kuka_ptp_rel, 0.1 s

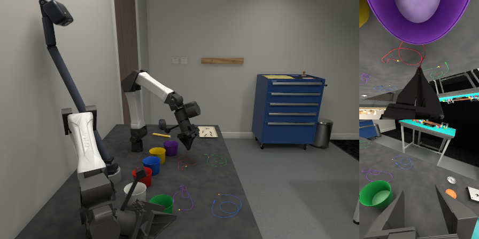R joints -60 -34 160 35 28 90, 279 -338 117, 84 31 -45, 47 -83 31, 75. L joints 22 -7 125 37 87 -24, 341 199 63, 37 -20 -91, 69 71 13, 3. Camera 331 -869 557, -3 95 -31, 100 3 0

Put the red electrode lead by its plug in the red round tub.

L: PTP_REL {A1 0.87, A2 -3.68, A3 -1.62, A4 1.86, A5 0.39, A6 0.40}
L: GRIP(0.0)
